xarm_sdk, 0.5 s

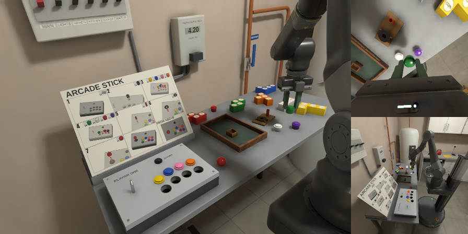R 392 -323 912, 0 -1 -100, -59 -81 0, 32. Base. Camera -24 470 1305, 77 -45 -46, -54 -84 -9
arm.set_servo_cartesian([391.7, -322.9, 911.6, 179.8, -0.3, -36.1])
arm.set_gripper_position(245)
base.move(0.0, 0.0, 0.0)

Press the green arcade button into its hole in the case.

arm.set_servo_cartesian([388.3, -200.5, 913.7, 180.0, -0.1, -36.1])
arm.set_gripper_position(0)
